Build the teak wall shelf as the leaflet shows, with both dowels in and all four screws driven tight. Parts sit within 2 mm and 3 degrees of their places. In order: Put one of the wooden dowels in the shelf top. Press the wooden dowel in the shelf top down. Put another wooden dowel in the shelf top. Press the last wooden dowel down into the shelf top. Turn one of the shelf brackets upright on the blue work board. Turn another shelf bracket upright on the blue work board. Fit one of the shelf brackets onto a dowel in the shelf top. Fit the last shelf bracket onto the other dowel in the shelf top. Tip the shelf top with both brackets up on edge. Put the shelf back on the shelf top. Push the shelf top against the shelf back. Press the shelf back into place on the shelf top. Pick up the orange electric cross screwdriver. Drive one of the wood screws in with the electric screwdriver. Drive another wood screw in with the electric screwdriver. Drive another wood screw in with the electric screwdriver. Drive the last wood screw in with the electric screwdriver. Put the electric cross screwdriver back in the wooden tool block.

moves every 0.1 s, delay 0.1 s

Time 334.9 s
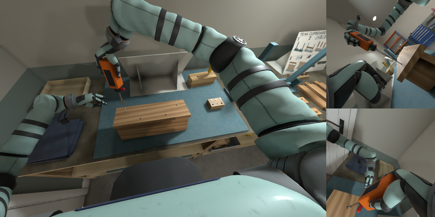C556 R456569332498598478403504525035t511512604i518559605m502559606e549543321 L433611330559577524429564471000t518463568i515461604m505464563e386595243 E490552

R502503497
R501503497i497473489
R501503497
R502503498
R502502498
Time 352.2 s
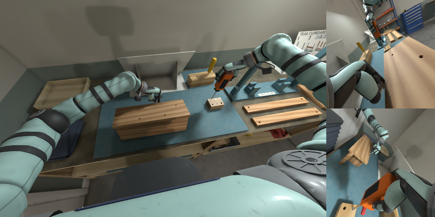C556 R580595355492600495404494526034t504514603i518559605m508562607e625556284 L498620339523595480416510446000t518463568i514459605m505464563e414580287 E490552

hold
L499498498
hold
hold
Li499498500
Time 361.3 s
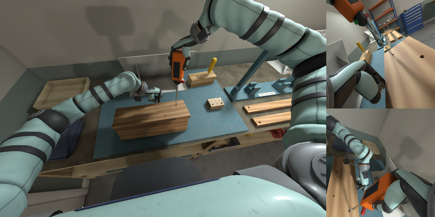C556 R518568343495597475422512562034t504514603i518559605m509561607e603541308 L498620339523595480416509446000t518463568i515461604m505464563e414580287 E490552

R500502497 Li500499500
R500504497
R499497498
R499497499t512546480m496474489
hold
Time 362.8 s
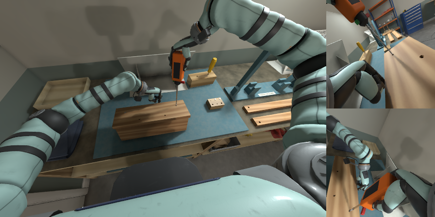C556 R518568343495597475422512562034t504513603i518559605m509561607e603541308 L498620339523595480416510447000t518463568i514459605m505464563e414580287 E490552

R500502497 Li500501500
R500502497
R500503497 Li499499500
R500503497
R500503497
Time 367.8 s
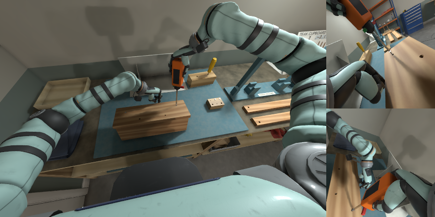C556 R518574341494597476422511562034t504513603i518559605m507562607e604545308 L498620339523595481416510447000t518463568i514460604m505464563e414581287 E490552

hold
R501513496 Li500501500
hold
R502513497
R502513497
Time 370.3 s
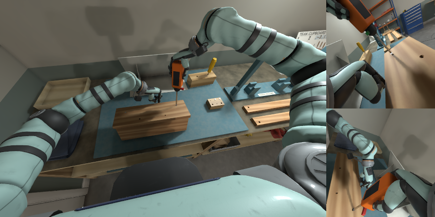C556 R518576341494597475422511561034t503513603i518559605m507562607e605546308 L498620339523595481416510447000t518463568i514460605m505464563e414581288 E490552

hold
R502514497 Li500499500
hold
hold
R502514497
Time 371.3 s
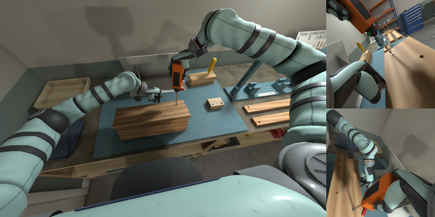C556 R518577341494597475421511561034t503514603i518559605m507562607e605546307 L498620339523595481416510447000t518463568i515460604m505464563e414581287 E490552

hold
R502514496
hold
R502514497 Li499498500
hold
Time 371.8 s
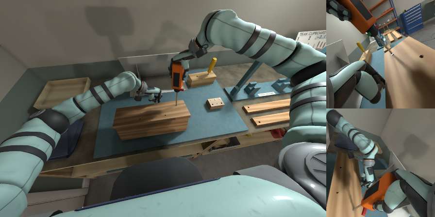C556 R518577340494597475421511561034t503514603i518559605m507562607e605546307 L498620339523595481416510447000t518463568i515460604m505464563e414581287 E490552

hold
hold
Li499498500
R502513497
R502514497 Li499497500
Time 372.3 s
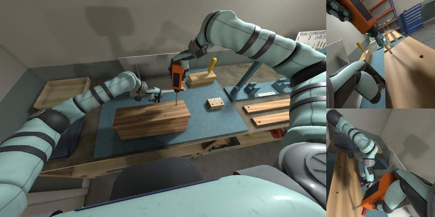C556 R518577340494597475421511561034t503514603i518559605m507562607e605547307 L498620339523595481416510447000t518463568i514460604m505464563e414580287 E490552

R502514497
R502514497
hold
R502514497 Li499497500
hold
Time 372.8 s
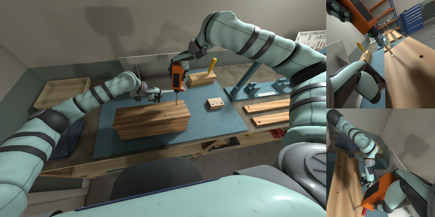C556 R518578340494597475421511561034t503514603i518559605m507562607e605547307 L498620339523595481416510447000t518463568i514460605m505464563e414581288 E490552

R502514497
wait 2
R503515498 Li499497500
L501499500i499497500
Li499496500
R502514497 Li499496500
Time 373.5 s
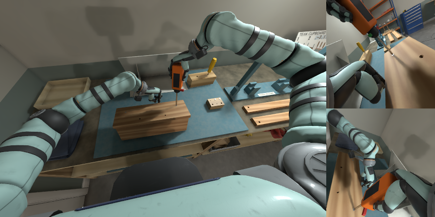C556 R518578340494597475421511560034t502514603i518559605m507562607e605547307 L498620340523595481416510447000t518463568i514459605m505464563e414581288 E490552

Li499496500
Li499496500
Li499495500
Li499495500
hold
R503509499 L500499502i499495500
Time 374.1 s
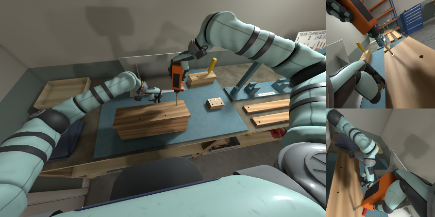C556 R518578340494597475421511560034t502514603i518559605m507562607e605547308 L498620339523595481416510447000t518463568i514458605m505464563e414581288 E490552

R502501501 L500500504i499496500
R501494502 L496499510i500499500
R501489502 L489497517i500501500
R500480502 L482494516i500501500
R498473503 L477491508
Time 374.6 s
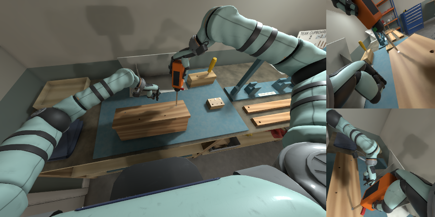C556 R518573341494597475422512562035t505513603i517559605m507562607e604544307 L493619345523595480416509447000t518463568i514459605m505464563e415579288 E490552

R509481505502501500500 L469490501
R528499507503501500500t511547479 L460491498i500501500
R542511508504501500500 L455493495
R546514508505501501500 L455494493
R546514508505501500500 L454496491499500501500
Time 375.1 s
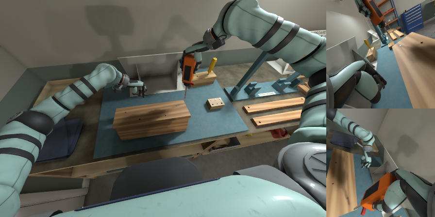C556 R532573345493598480423508563034t504513603i517559605m507562607e611543301 L475615345523595481416510446000t518463568i514460604m505464563e405577283 E490552

R544514508505501500500 L453496490
R543514508504501500500 L465497493
R543514508504501500500 L484499496
R544514508504501500500
R545514509505501500500t511546480 L501499499500500500500
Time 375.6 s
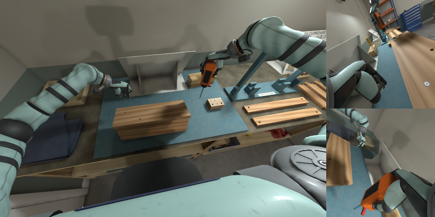C556 R559583352492599489424501565034t504513603i517559605m507562607e625545284 L458614343523595480416509446000t518463568i514460604m505464563e394576276 E490552

R545513508505500500500
R544513507504500500500
R539512507504501499500
R533510506504501499500
R525507504503501500500
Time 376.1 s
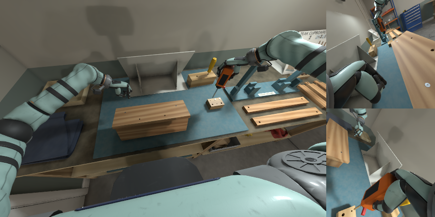C556 R582591357491600498425495566034t503513603i517559605m507562607e629545276 L458614343523595480416509446000t518463568i514460604m505464563e394576276 E490552

R518505502 L499499499
R511501501501500499500
R504499500501500499500
Rt510546480
hold
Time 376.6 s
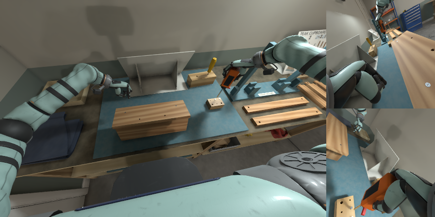C556 R588593358491600500425494566034t503513603i517559605m507562607e630546274 L458614343523595480416509446000t518463568i514460604m505464563e394576276 E490552

hold
R499497498
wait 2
L497499499
hold
L498499498
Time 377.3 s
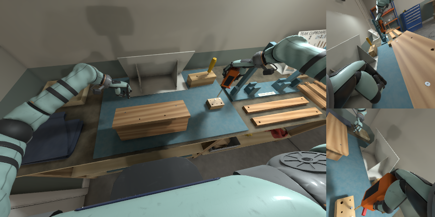C556 R588593358491600499425494566034t502514603i517559605m507562607e630546274 L457614343523595480416509446000t518463568i514460604m505464563e394576276 E490552

hold
hold
R498498497500499501500
R497499497499498501500
R497499497499498501500
R497498497499498501500
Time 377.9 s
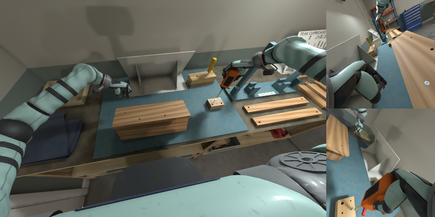C556 R587593358490600499424493565034t502514603i517559605m507562607e630546275 L457614343523595480416509446000t518463568i514460604m505464563e394576275 E490552

R497498497
hold
hold
hold
R499498497
R499499497
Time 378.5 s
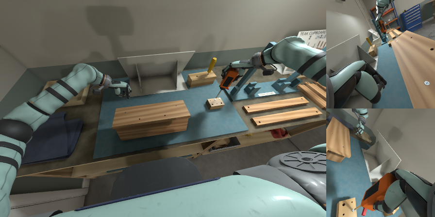C556 R586594357489599497423493564034t502514603i517559605m507562607e630547275 L457614343523595480416509446000t518463568i514460604m505464563e394576275 E490552

R499499497
R499499498
R499500499
R499501499
R499501498
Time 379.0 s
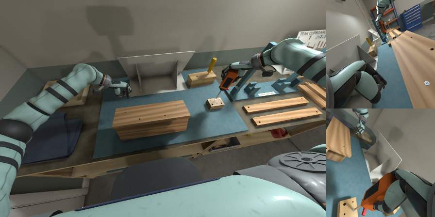C556 R586595357489599497423493564034t502514603i517559605m507562607e630547275 L457614343523595480416509446000t518463568i514460604m505464563e394576275 E490552

R499503498
hold
hold
hold
hold
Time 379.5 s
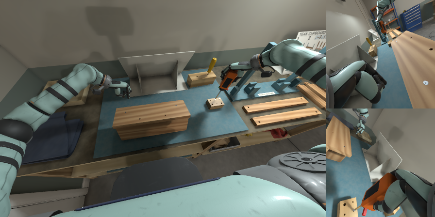C556 R586595357490599498423493564034t502514603i517559605m507562607e630548276 L457614343523595480416509446000t518463568i514460604m505464563e394576276 E490552

hold
hold
hold
hold
R500499499
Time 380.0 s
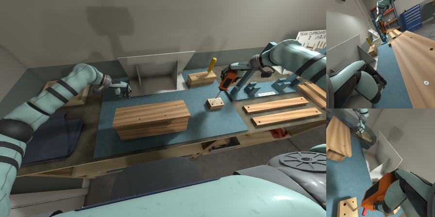C556 R586596357489599498423493564034t502514603i517559605m507562607e630548275 L457614343523595480416509446000t518463568i514460604m505464563e394576276 E490552

R500492498
R500483498
R499476499
R498474498
R499475498
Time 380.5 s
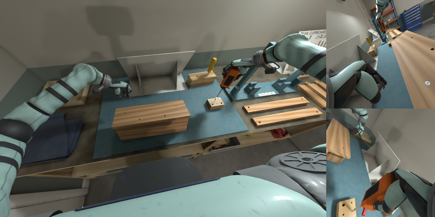C556 R586589357489599497423493564034t502514603i517559605m507562607e630544274 L457614343523595480416509446000t518463568i514460604m505464563e394576275 E490552

R497474497
R485468494499500500500
R472462489498500500500
R463463485497500500500
R457470483496500500500
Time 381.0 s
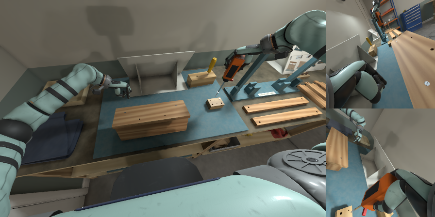C556 R580575354489599496423494564034t502514603i517559605m507562607e629539275 L457614343523595480416509446000t518463568i514460604m505464563e394576275 E490552

R452479481496499500500
R451487481496499500500
R450491481496500500500
R449493480496500500500
R449493480496500500500t510546481
